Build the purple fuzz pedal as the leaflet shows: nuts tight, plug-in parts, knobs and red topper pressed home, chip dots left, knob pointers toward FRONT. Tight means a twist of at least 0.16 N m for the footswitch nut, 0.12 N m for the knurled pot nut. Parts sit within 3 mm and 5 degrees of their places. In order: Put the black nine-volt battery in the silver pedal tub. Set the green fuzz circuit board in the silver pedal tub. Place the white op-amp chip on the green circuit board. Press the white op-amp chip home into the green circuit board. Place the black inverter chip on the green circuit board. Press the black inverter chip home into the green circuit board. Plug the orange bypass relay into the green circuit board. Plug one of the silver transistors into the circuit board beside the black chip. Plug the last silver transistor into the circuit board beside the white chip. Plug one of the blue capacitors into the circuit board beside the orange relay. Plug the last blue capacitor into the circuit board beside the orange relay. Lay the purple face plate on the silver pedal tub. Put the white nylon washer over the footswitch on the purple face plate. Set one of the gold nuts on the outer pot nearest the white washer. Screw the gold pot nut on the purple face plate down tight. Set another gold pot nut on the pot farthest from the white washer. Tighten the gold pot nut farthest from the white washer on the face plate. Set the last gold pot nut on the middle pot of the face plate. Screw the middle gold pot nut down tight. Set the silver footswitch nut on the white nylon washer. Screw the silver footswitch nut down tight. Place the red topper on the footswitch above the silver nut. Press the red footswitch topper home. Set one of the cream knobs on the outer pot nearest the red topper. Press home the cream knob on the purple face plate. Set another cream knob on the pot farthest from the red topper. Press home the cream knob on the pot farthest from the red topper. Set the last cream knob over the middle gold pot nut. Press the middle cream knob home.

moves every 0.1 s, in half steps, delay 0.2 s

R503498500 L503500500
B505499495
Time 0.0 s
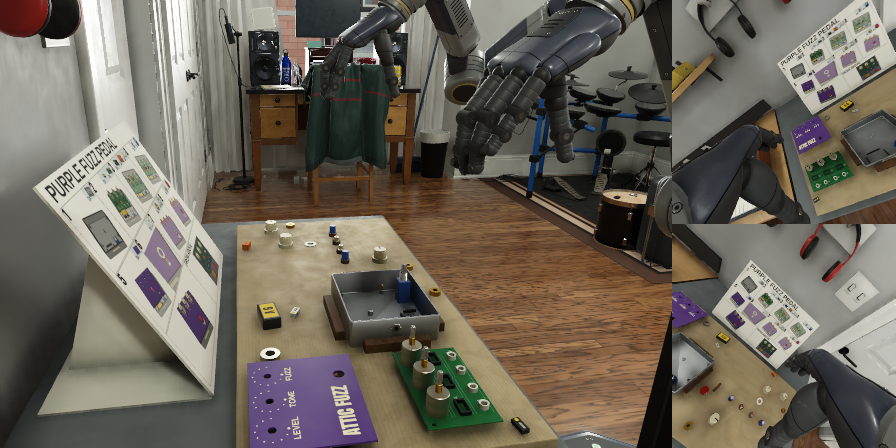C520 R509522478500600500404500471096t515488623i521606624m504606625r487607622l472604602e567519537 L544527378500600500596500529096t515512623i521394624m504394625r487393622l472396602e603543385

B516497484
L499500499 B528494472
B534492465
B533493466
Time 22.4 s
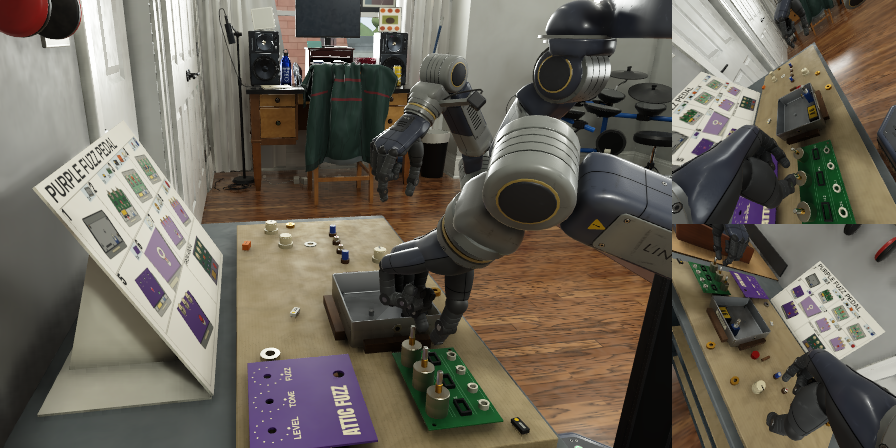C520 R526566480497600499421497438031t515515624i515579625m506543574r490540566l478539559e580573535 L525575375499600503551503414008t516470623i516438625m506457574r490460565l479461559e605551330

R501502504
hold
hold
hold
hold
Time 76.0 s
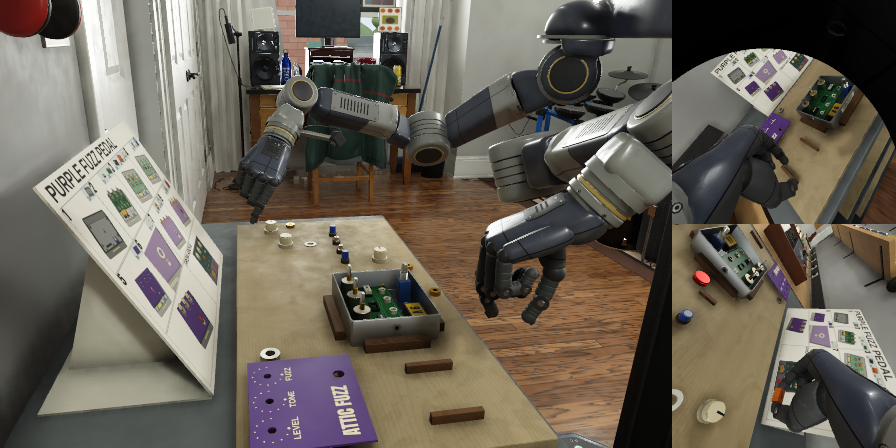C520 R464575473462593499496497400009t515530624i516561626m506545563r490542556l478542551e548551528 L547568374498600501597502476013t515472625i515434626m506456574r490460566l479461560e568543433

R577498419497490503500e514526489
R577498419497492503500t502511497r500501500e511522489
R576498420497492503500
R576500420496490501500
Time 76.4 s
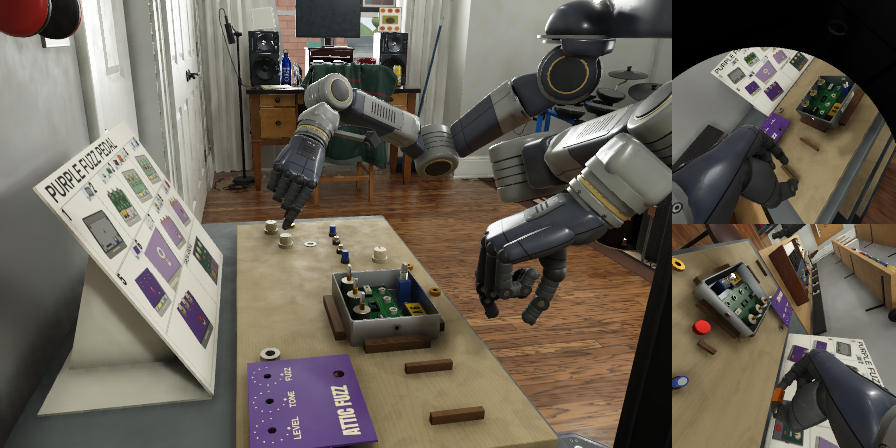C520 R481573456460592494503495400009t515530624i516561626m506545563r490542556l478542551e552558527 L547568374498600501597502476013t515472625i515434626m506456574r490460566l479461560e568543433

R575500419497490503500
R575500419497490503500
R576500420496490501500
R574506425497492503500e499512473
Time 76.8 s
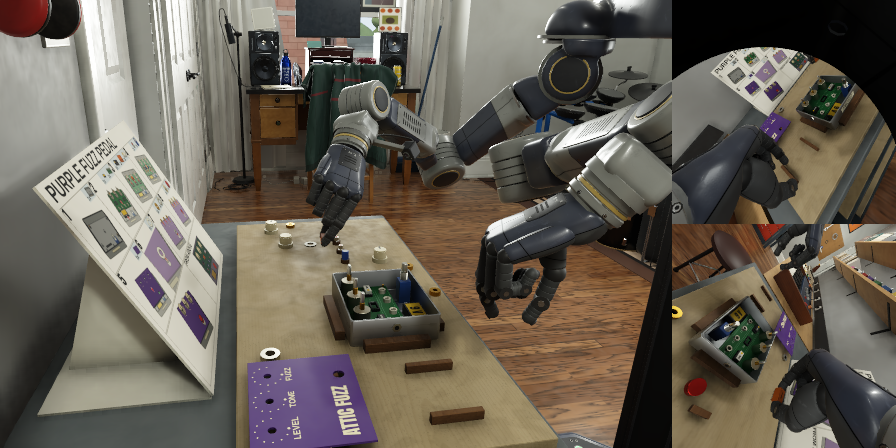C520 R497573438459591490510493401008t516530624i516561626m506545563r490543556l478542551e554563522 L547568374498600501597502476013t515472625i515434626m506456574r490460566l479461560e568544433

R567518432497492503500
R540540458
R514562486
R503558500
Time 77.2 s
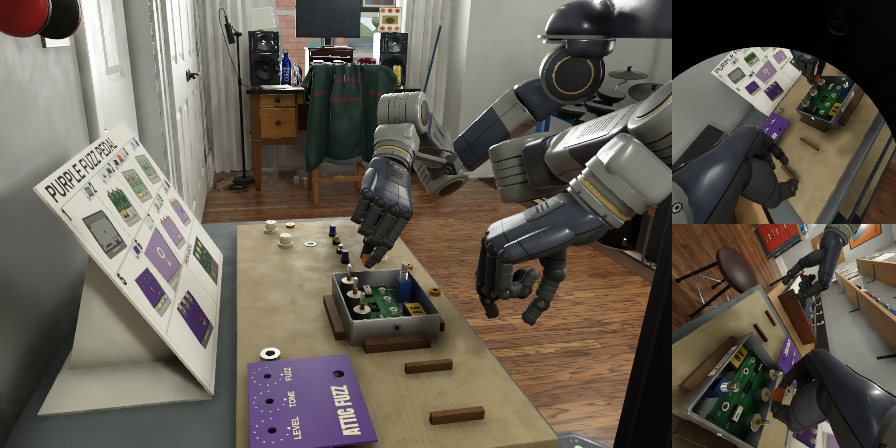C520 R513575421458590485516491402008t516530624i516561626m506545563r490543556l478542551e554566516 L547568374498600501597502476013t515472625i515434626m506456574r490460566l479461560e568544433

R500538503
R501518501
hold
hold
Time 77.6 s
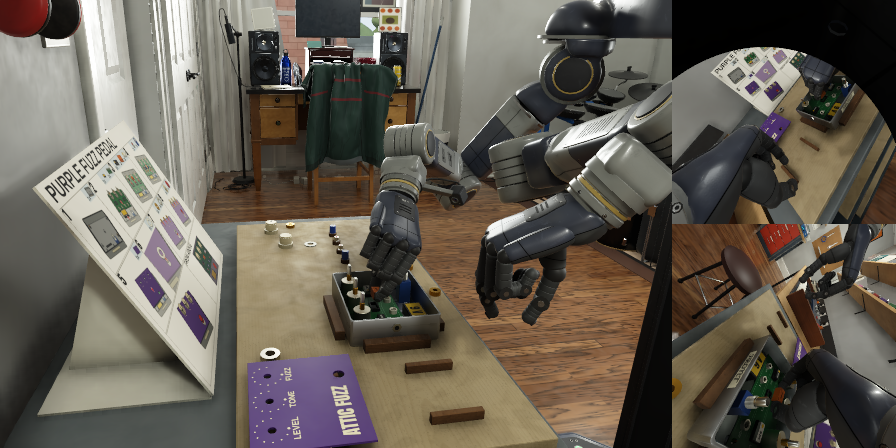C520 R514586419458589484517490402008t516530624i516561626m506545563r490543556l478542551e561572515 L547568374498600501597502476013t515472625i515434626m506456574r490460566l479461560e568544433

R500498500
hold
R500500500
R500504500
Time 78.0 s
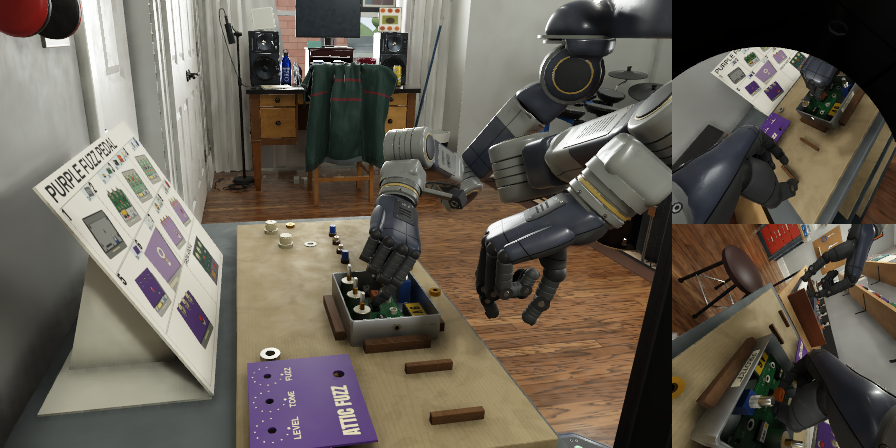C520 R514587420458589484517491402008t516530624i516561626m506545563r490543556l478542551e561572515 L547568374498600501597502476013t515472625i515434626m506456574r490460566l479461560e568544433

R500504500
R501502499
R501502499
R503502500
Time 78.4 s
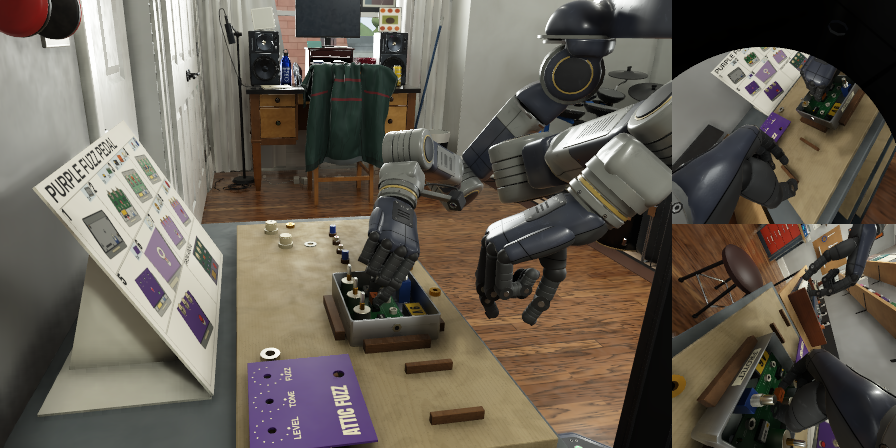C520 R514588420458590484517491402008t516530624i516561626m506545563r490543556l478542551e561572515 L547568374498600501597502476013t515472625i515434626m506456574r490460566l479461560e568544433

hold
R503500503
R503500503
R503500503
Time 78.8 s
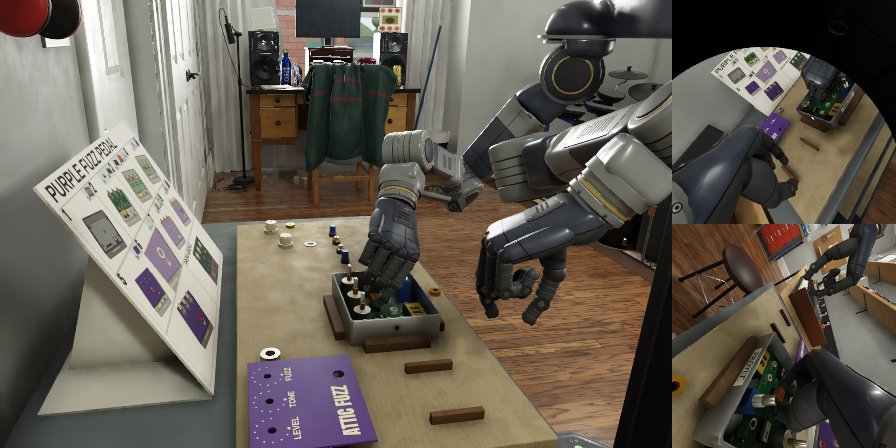C520 R514588420458590484517490402008t516530624i516561626m506545563r490543556l478542551e562573515 L547568374498600501597502476013t515472625i515434626m506456574r490460566l479461560e568544433

R500500500506500497500
R500500497510500493500
R499498496511500492500
R499498496510500490500
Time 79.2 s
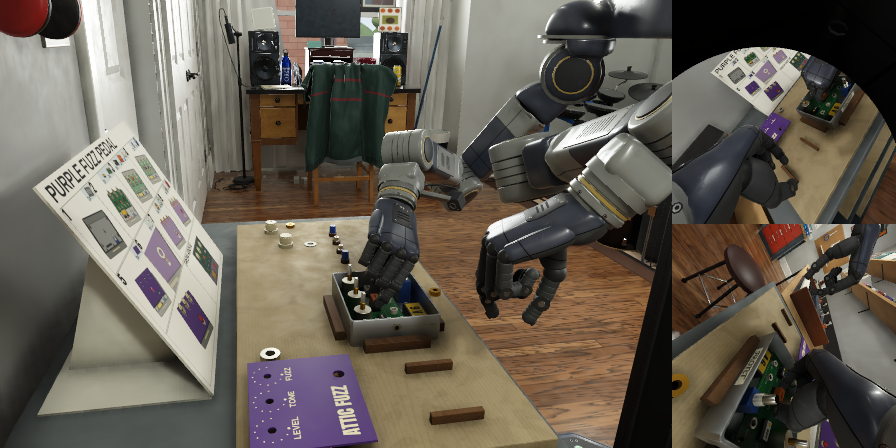C520 R514588420460591486517493402008t516530624i516561626m506545563r490543556l478542551e561572515 L547568374498600501597503476013t515472625i515434626m506456574r490460566l479461560e568544433

hold
hold
hold
hold
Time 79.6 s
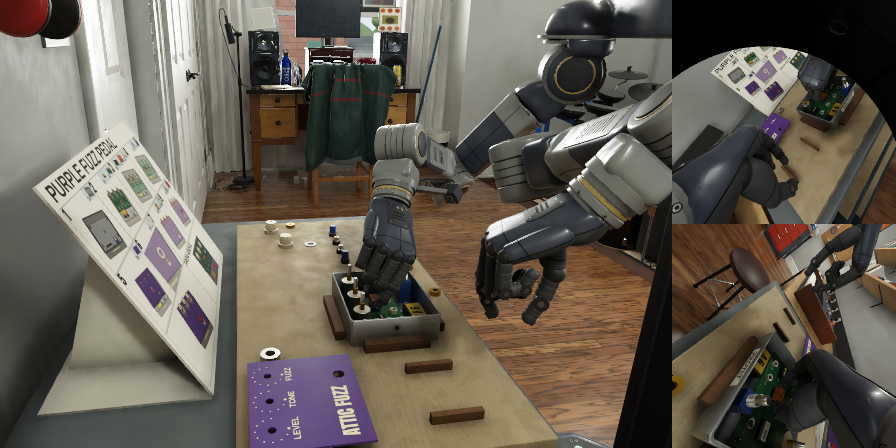C520 R514588419465593492517498401008t516530624i516561626m506545563r490543556l478542551e556569513 L547568374498600501597502476013t515472625i515434626m506456574r490460566l479461560e568544433

hold
R501500501
Rt501510497i501489496
hold
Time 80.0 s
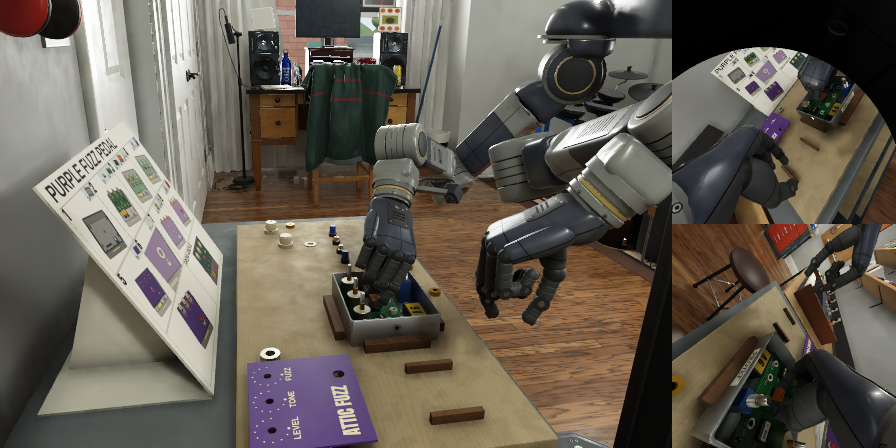C520 R514588419465593492517497401008t516530624i516561626m506545563r490543556l478542551e556569513 L547568374498600501597502476013t515472625i515434626m506456574r490460566l479461560e568544433

hold
hold
Rt501513496i502486495
Rt502524492i504476490m500500501r500500501l500500501
R501504499t503532486i506468484
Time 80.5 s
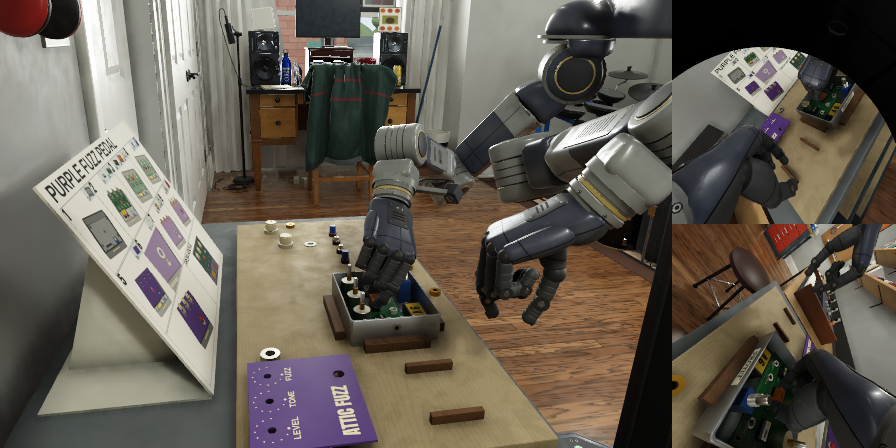C520 R514588420465593491517497401008t516530624i516561625m507545563r490543556l478542551e556569513 L547568374498600501597502476013t515472625i515434626m506456574r490460566l479461560e568544433

R503510500t504532486r500501500
R504516501i501467483m500500499l501500499
R500520500r500500499
R500524500t507532486i506468484
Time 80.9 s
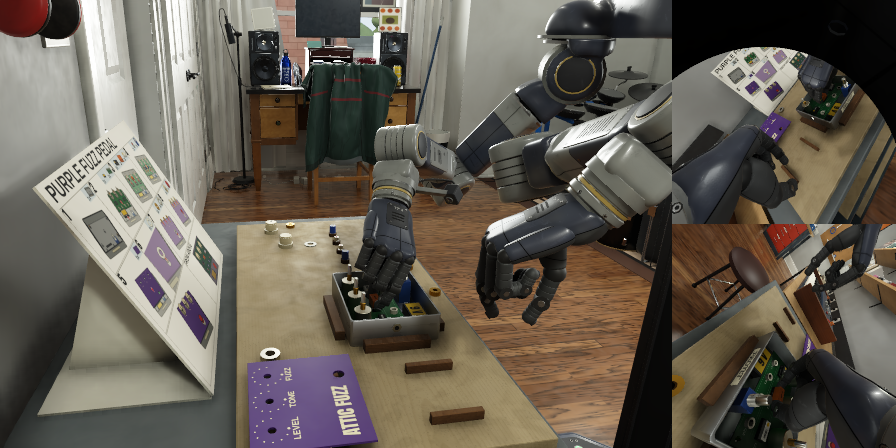C520 R514589419464593491517497401007t515531624i518561625m506545564r490543557l478542552e556569513 L547568374498600501597503476013t515472625i515434626m506456574r490460566l479461560e568543433

R499526501
Rt505532486
L499500499
R497516500
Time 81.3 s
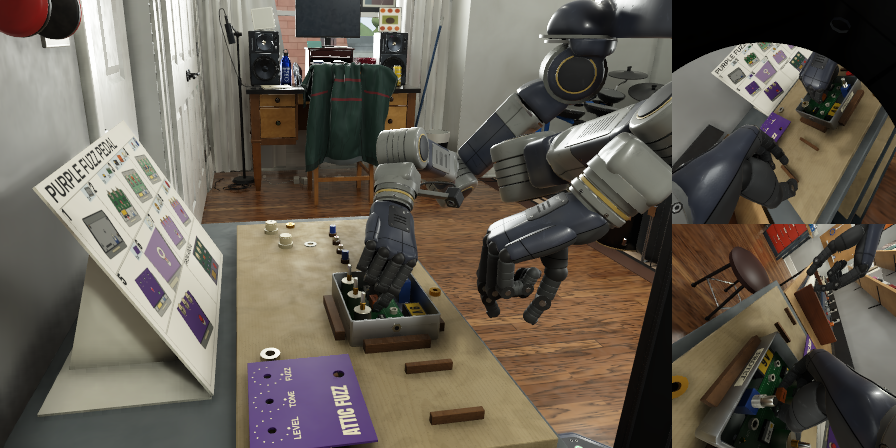C520 R514590419464593490517496402007t514531623i516560625m507545563r490543556l478542551e557570513 L547568374497600501597503476013t515472625i515434626m506456574r490460566l479461560e568543433

R497508500
R497502500
R500498500e490490501
R500498500
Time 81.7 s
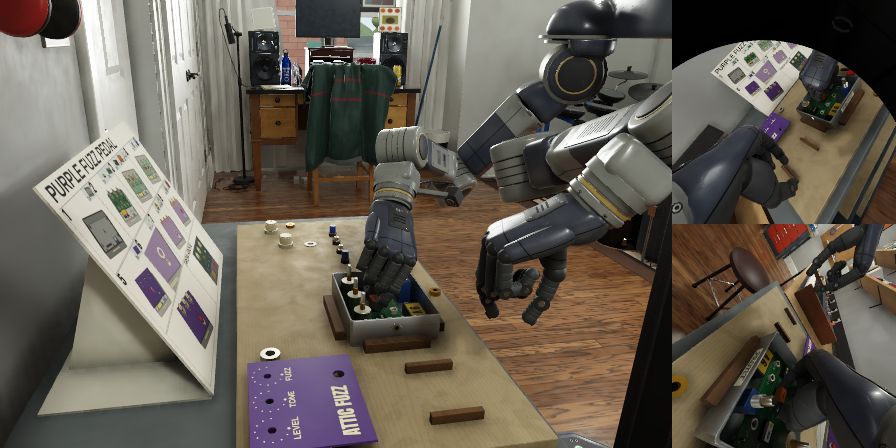C520 R514589419464593491517497401007t514531624i516560625m507545563r490543556l478542551e557570513 L547568374498600501597502476013t515472625i515434626m506456574r490460566l479461560e568544433

hold
hold
Rt502517495i503483494
Rt500499500i500499500
Rt500499500i500501500
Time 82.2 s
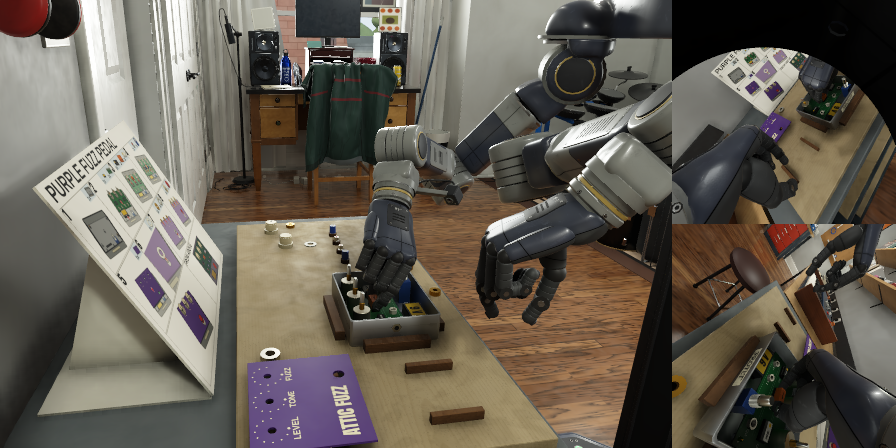C520 R514589419465593491517497401007t514531624i516560625m507545563r490543556l478542551e556568514 L547568374498600501597503476013t515472625i515434626m506456574r490460566l479461560e568544433

Rt500498500i500502500
Rt500497500i500503500
hold
hold
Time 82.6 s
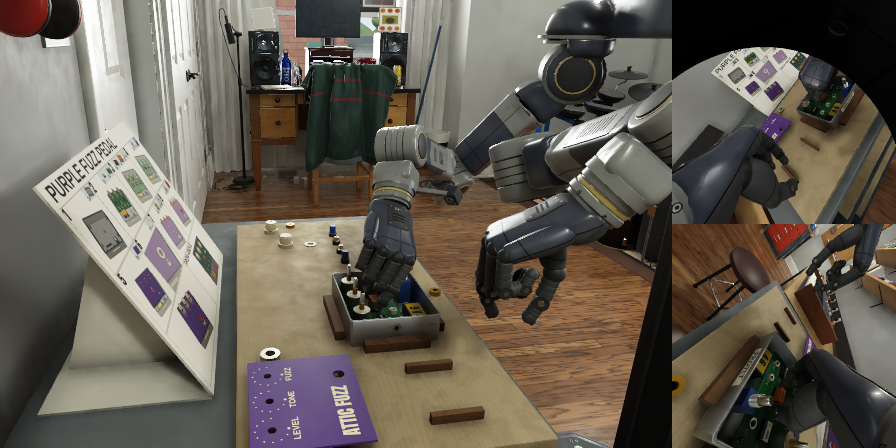C520 R514589419465593492517497401011t514528624i516563625m507545563r490543556l478542551e556568514 L547568374498600501597503476013t515472625i515434626m506456574r490460566l479461560e568543433

Ri500501500m500500502r500498502l500499501
R503498500t501500500i500502500m500500504r500499504l500498505
Rm500499504r500499503l500499504
R503494500m500499507r500499506l501498504
R503488500m500500504l501499504
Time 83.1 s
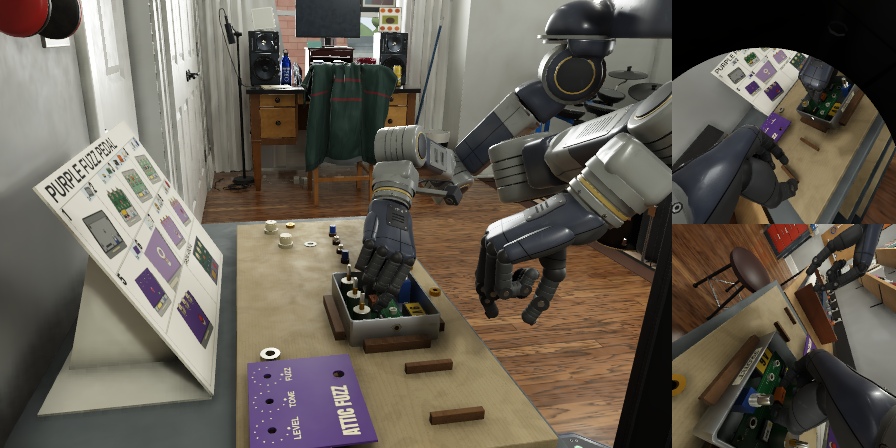C520 R514589420464593492517497401014t514526624i515566626m507545565r490541558l478540553e556568514 L547568374498600501597502476013t515472625i515434626m506456574r490460566l479461560e568543433

R501484499m500501504r500499505l501499504
R501482499m500500502r500500502l500500502
R503486500m500500502r500500502l500500501
Rm500500502
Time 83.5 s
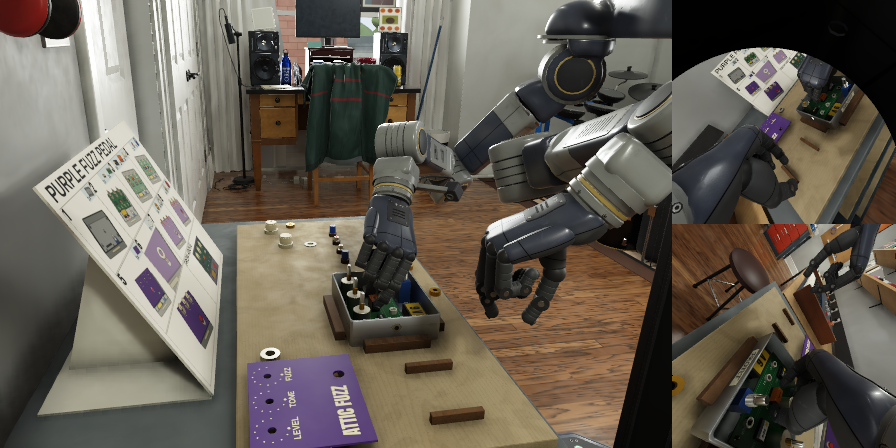C520 R514587419464593491517497401015t515526624i516567626m507544571r490540564l479539558e555568514 L547568374498600501597502476013t515472625i515434626m506456574r490460566l479461560e568543433

R500498500
Rm500500501
hold
R500490508501500499500t500504501i500495500
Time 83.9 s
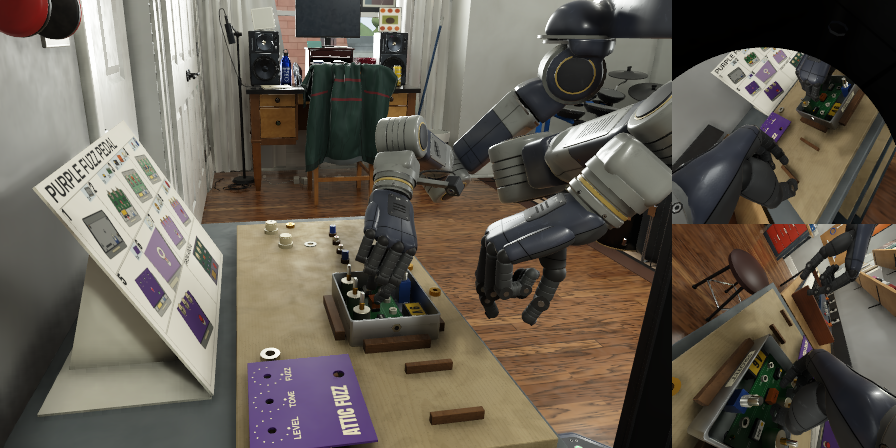C520 R514585419465593491517497401015t515526624i516567626m507544573r490540566l479539559e554567513 L547568374498600501597502476013t515472625i515434626m506456574r490460566l479461560e568543433

R498476524501500496500
R491472551500500492500t500504500
R483484580500500486500t501508498i501492498r500500499
R479494599502498482500t500502500i500499500r499500500
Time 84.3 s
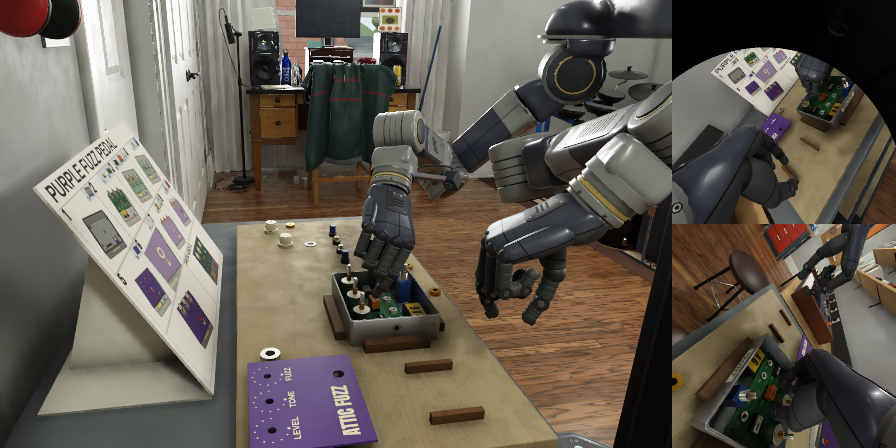C520 R513583422466594492517498401010t515529625i516564626m507544574r490540566l479539559e553566514 L547568374498600501597502476013t515472625i515434626m506456574r490460566l479461560e568543433

R478498606502498482500r499500500
R478498606502498482500r500500501e512488544
R478498606503498480500t500499500r501500500e507482541
R476498604503498480500e504480535
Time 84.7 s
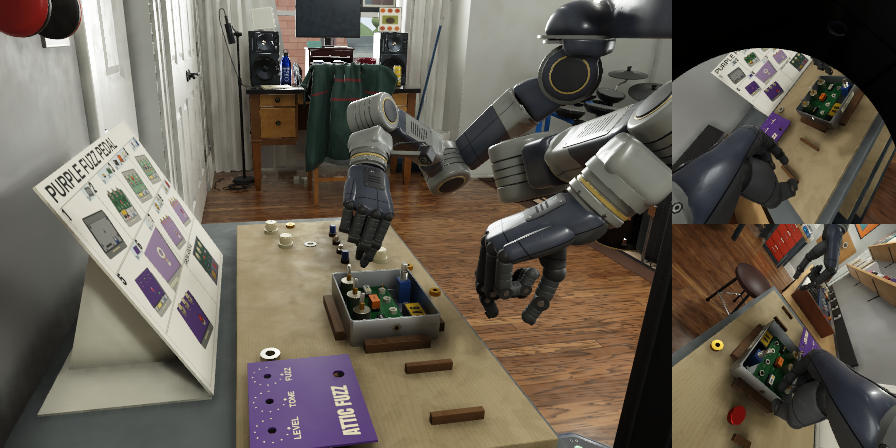C520 R509581442477597492517496402005t515533624i516561625m507544574r490540566l479539559e557565523 L547568374498600501597502476013t515472625i515434626m506456574r490460566l479461560e568543433

R478500603503498480500e501478530
R479502596502500482500e500478525
R485510582502500484500e500482520
R489518558502498490500
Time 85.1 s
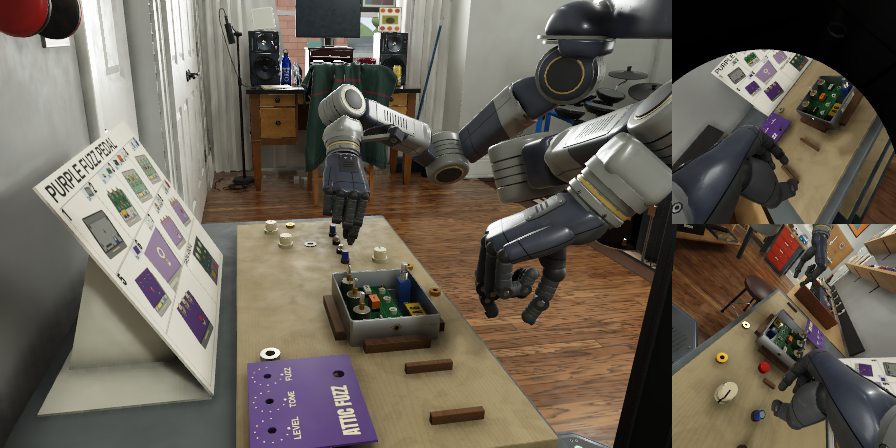C520 R504581465492599493518495402006t515532624i516561626m507544574r491540566l479539559e558562532 L547568374498600501597503476013t515472625i515434626m506456574r490460566l479461560e568543433

R494524531503498494500
R497520511
hold
R503500497
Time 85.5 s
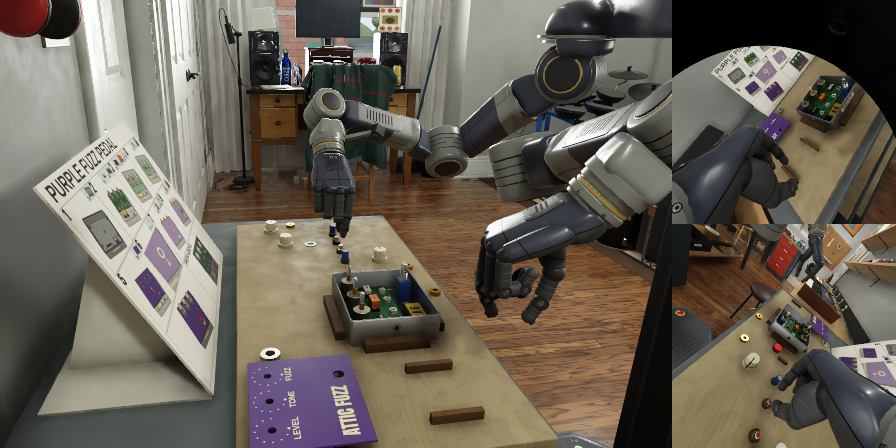C520 R501585479501600494518494402006t515532624i516561626m507544574r491540566l479539559e559559535 L547568374498600501597502476013t515472625i515434626m506456574r490460566l479461560e568543433

hold
hold
hold
hold
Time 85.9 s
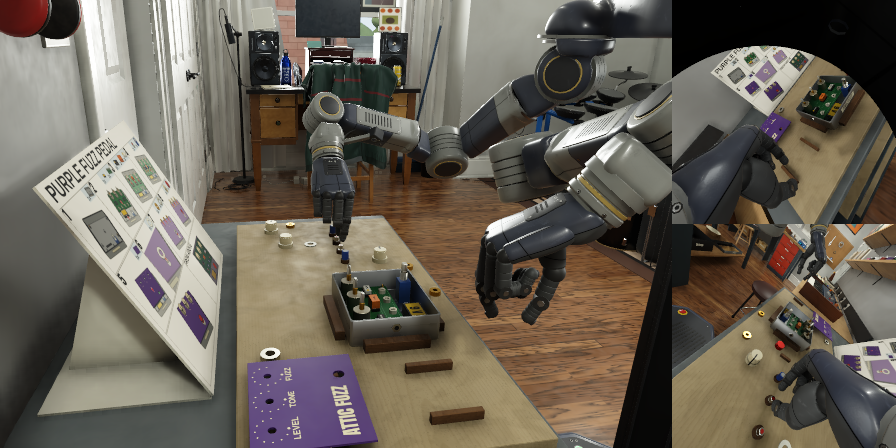C520 R501586479501600495518494402006t515532624i516561626m507544574r491540566l479539559e559560534 L547568374498600501597502476013t515472625i515434626m506456574r490460566l479461560e568543433

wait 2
R501502499
R503508497
R503516497
R501518499
R501518499
R503514500
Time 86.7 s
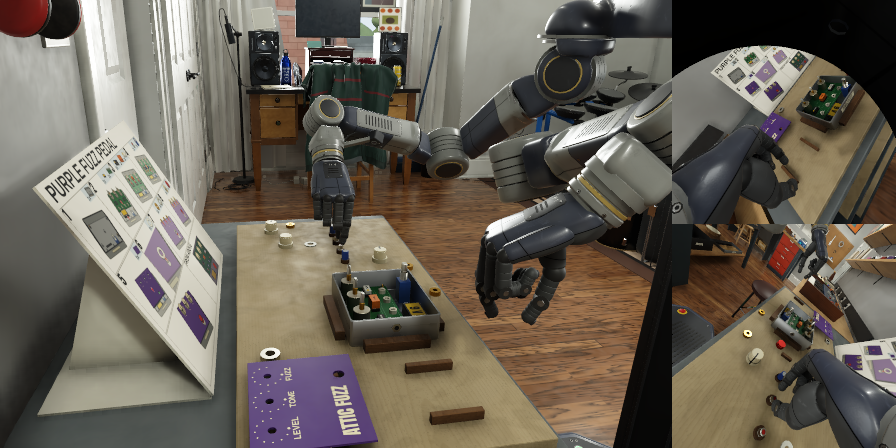C520 R501588479501600495518494402006t515532624i516561626m507544574r491540566l479539559e560560534 L547568374498600501597502476013t515472625i515434626m506456574r490460566l479461560e568543433

R503508500
R501504499
R503502497
hold
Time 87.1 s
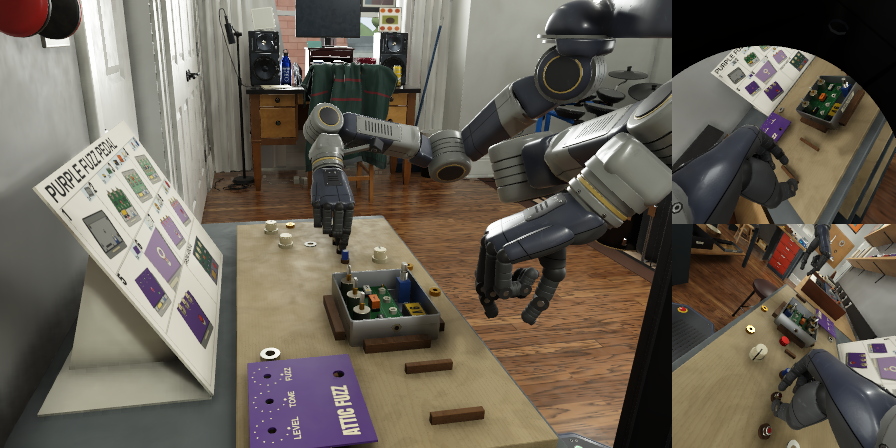C520 R501591479501600495518494402006t515532624i516561626m507544574r491540566l479539559e560562534 L547568374498600501597502476013t515472625i515434626m506456574r490460566l479461560e568543433

hold
hold
Rt500505500i500495500
hold
Rt500505500i501494500
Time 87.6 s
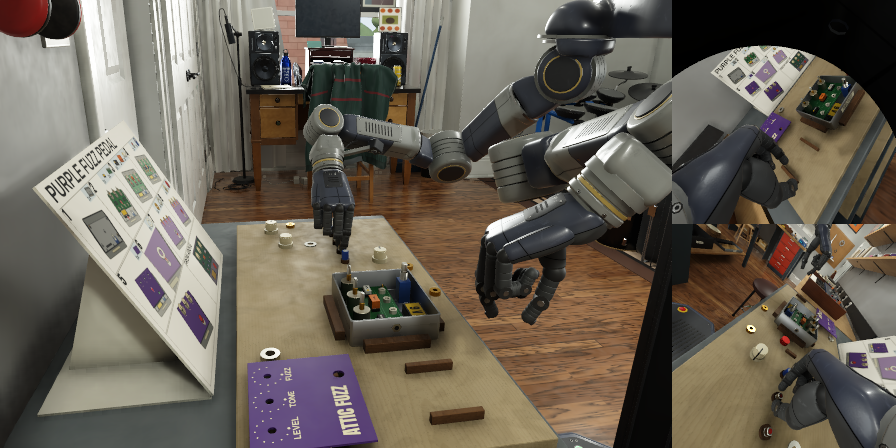C520 R501592479501600495518494402006t515532624i516561626m507544574r491540566l479539559e561562533 L547568374498600501597502476013t515472625i515434626m506456574r490460566l479461560e568543433

Rt500505500i501494500
Rt500503499i500497499
R501500499t501506498i501494497m500499498r499500498l500501499
Rm500500497r500500497l501500497
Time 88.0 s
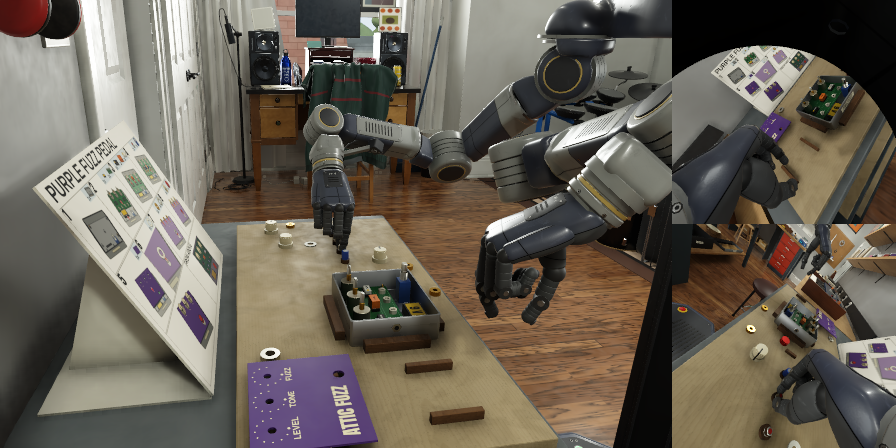C520 R501592479501600495518494402000t515536625i516556627m507544574r491540566l479539559e561562533 L547568374498600501597502476013t515472625i515434626m506456574r490460566l479461560e568543433

Rt500508498i501493498m500500497r500500497l501500497
R501496499m500500497r500500497l501500497
R501492499
R501488499t501507498i501492498m500500497r500501498l500501498
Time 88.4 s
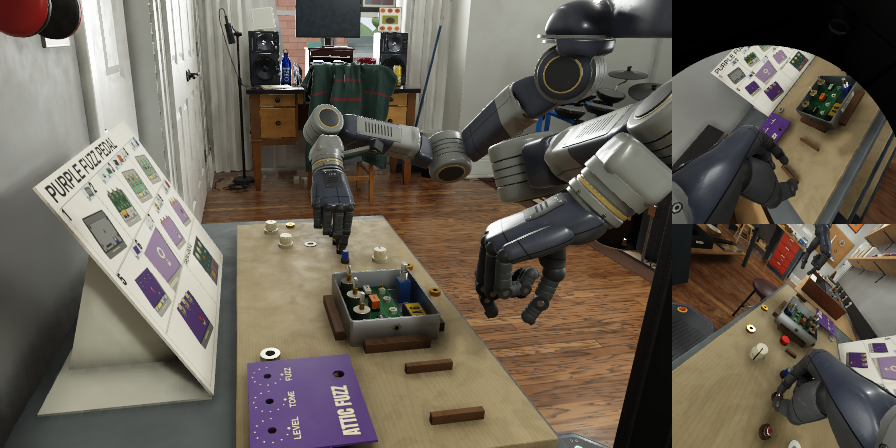C520 R501592479501600495518495402000t515537625i516556626m507544571r490540563l479539556e561562533 L547568374498600501597502476013t515472625i515434626m506456574r490460566l479461560e568543433

R503484500
R503480500
R501480499m500500499r499501498l500501499
R501482499
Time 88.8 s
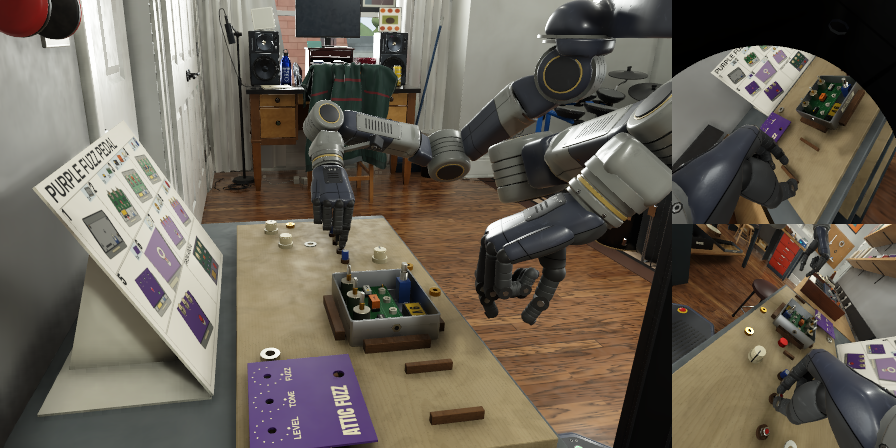C520 R501589479501600495519494402000t515537625i516555626m507544567r490541561l479540554e560561534 L546568374498600501597502476013t515472625i515434626m506456574r490460566l479461560e568543433

R501484499
R501488499
hold
hold
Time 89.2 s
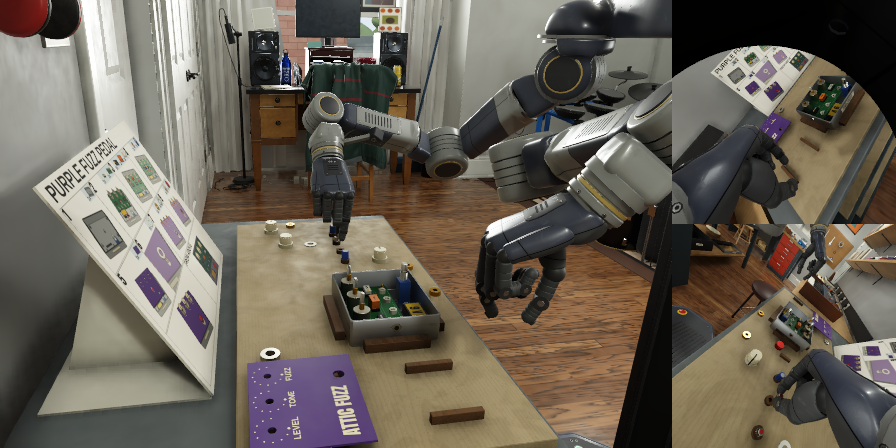C520 R501586479501600495519494402000t515537625i516555626m507544567r490541559l478541553e559560534 L547568374498600501597502476013t515472625i515434626m506456574r490460566l479461560e568543433

hold
R507480485499506499500
R513464465499510499500e496496501
R521470435500518500500e499506493
R528482408501526501500e503518480
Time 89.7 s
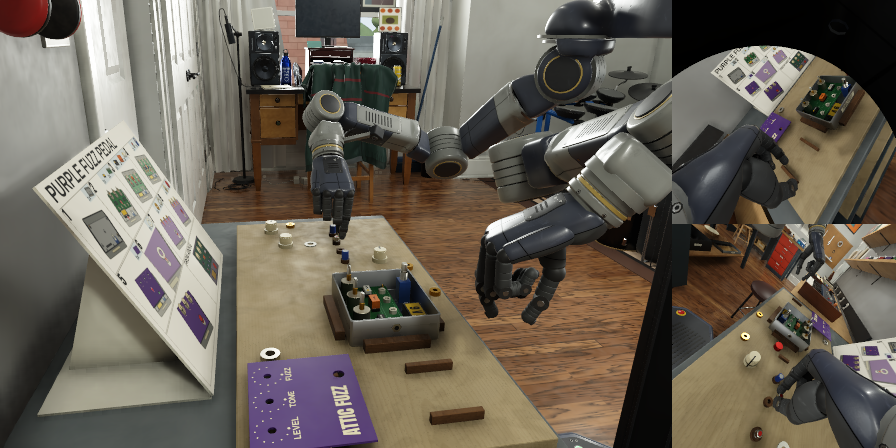C520 R502584478501600494517494402000t515537625i516555626m507544567r490541559l478541553e559560534 L546568374498600501597502476013t515472625i515434626m506456574r490460566l479461560e568543433

R532492396500530500500e503524472
R532496393500530500500
R532498393499530501500
R531500394499530501500
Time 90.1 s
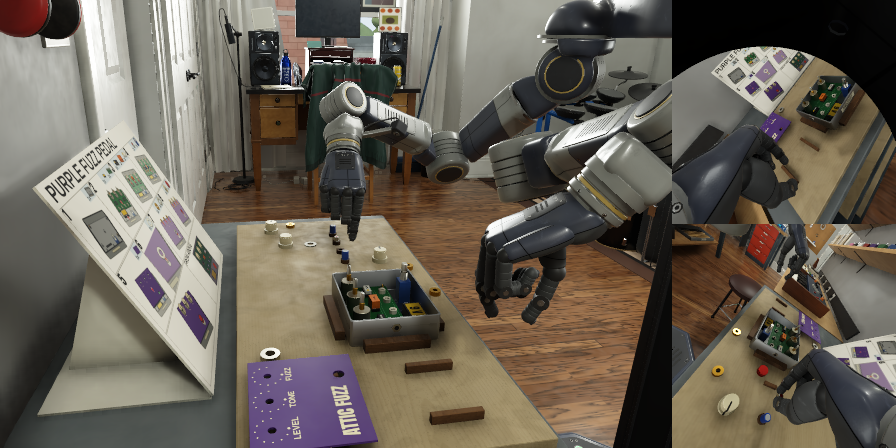C520 R507580460500600494499494400000t515537625i516555626m507544567r490541559l478541553e559563530 L547568374498600501597503476013t515472625i515434626m506456574r490460566l479461560e568543433

R532500396500530500500
R532498396500530500500e477502453
R534500394499532501500e474498447
R531502397499530501500
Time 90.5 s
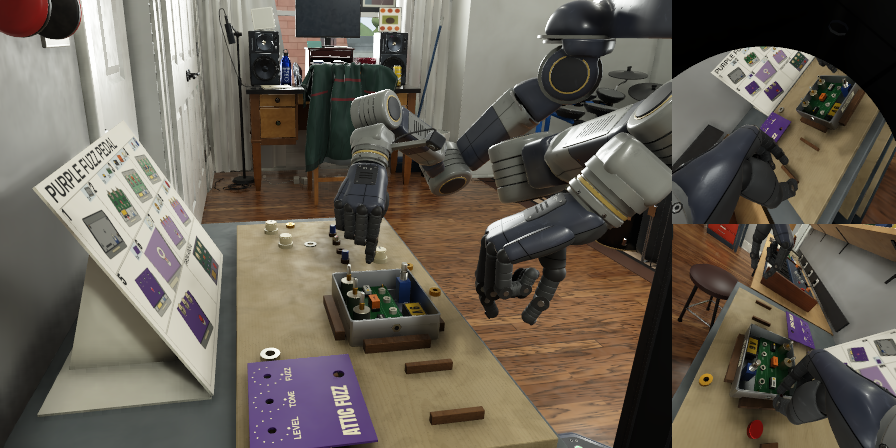C520 R513580437499600495477495403000t515537625i516555626m507544567r490541559l478541553e556566521 L547568374498600501597502476013t515472625i515434626m506456574r490460566l479461560e568543433

R528510411500526500500
R522520431500522500500
R515528458499514499500t502507498
R507528482
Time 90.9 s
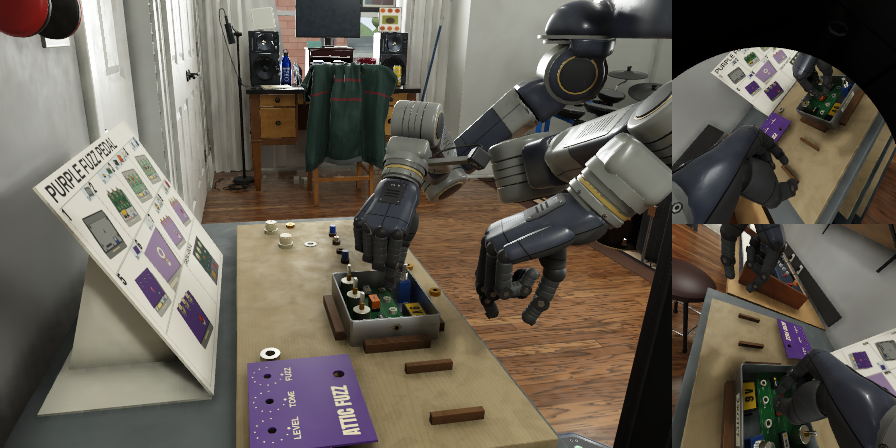C520 R520581415497600495456495410000t515537625i516555626m507544567r490541559l478541553e551566508 L547568374498600501597502476013t515472625i515434626m506456574r490460566l479461560e568544433

R503516494499502501500
R503504500
hold
hold
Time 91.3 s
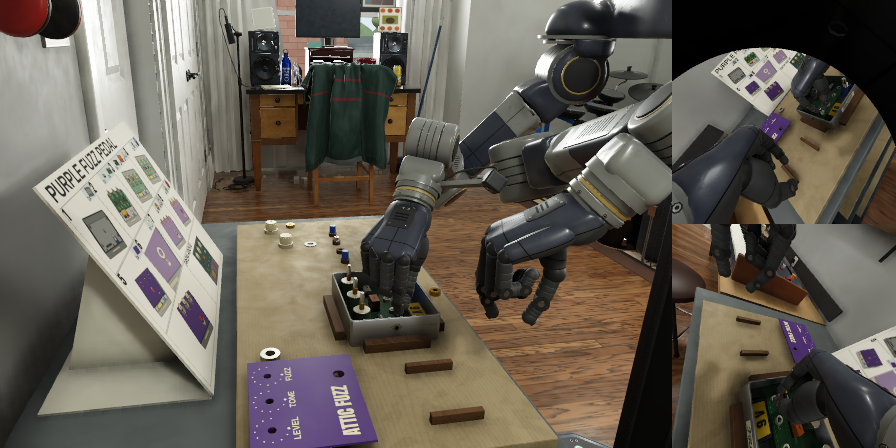C520 R522586409497600495451494413000t515537625i516555626m507544567r490541559l478541553e552568504 L547568374498600501597502476013t515472625i515434626m506456574r490460566l479461560e568544433

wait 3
R501500501
hold
R501498501
hold
hold
R500502500
R500504500501498501500
